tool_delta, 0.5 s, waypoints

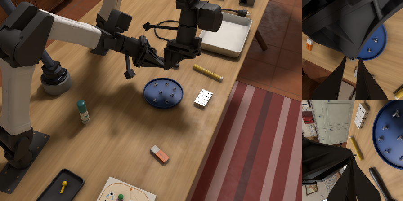R 39 618 665, 89 45 2, -44 88 -18, 2. L 57 617 663, -12 90 -41, 49 41 77, 23. Camera 732, 0 77 64, 100 0 0

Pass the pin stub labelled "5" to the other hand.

R500500500500500500498 L500499498500501500500
